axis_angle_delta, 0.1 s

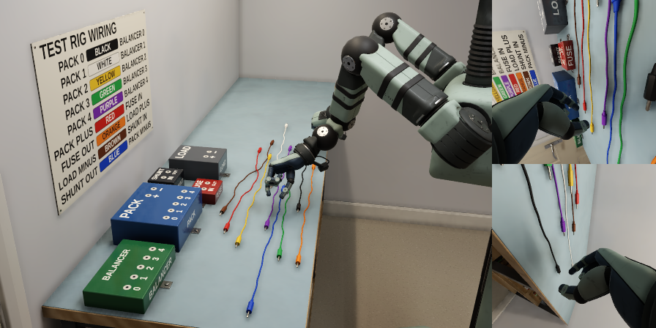R 511 -343 73, 2 -70 -71, 100 2 0, 12, tips 13 22 104, 13 57 105, 5 36 62, -9 34 55. L 498 190 72, -2 70 -71, -100 -2 0, 13, tips 13 -22 104, 13 -57 105, 6 -37 62, -9 -34 55. Base. Camera 105 1327 678, 36 -85 -40, -92 -39 1

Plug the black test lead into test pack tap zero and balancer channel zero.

right position: 0.1 0.0 -0.1; rotation: 0.43 0.86 0.28 0.1; thumb: 0.0 0.1 0.0; index: 0.0 0.0 0.0; middle: -0.1 0.0 0.0; ring: 0.0 0.0 0.0
left position: 0.0 0.0 0.0; rotation: -0.02 0.89 0.46 0.1; thumb: 0.0 -0.1 0.0; index: -0.1 0.0 0.0; middle: 0.0 0.0 0.0; ring: 0.0 0.0 0.0
base: -0.2 -5.3 3.6
